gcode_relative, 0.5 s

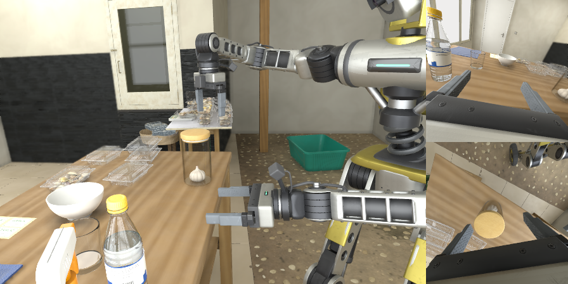R 318 -457 253, 0 0 -100, 0 100 0, 110. L 530 -144 112, 65 -75 -8, -76 -65 0, 110. Camera 879 335 429, -56 -78 -28, -81 59 -4

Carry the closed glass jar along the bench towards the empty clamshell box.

M2
